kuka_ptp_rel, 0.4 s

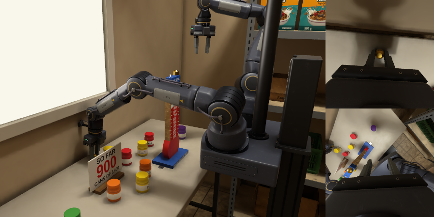R joints -26 -7 3 95 -18 101 72, 302 -198 512, 0 0 -100, -72 -70 0, 46. L joints 0 83 -10 39 -13 51 6, 686 188 18, 11 0 -99, 1 -100 0, 26. Torso joints 577. Base. Camera -143 1066 626, 44 -85 -30, -89 -47 1

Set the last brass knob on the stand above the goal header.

L: PTP_REL {A1 -0.77, A2 -2.46, A3 -0.04, A4 2.09, A5 0.01, A6 0.51, A7 0.21}
L: GRIP(20.5)
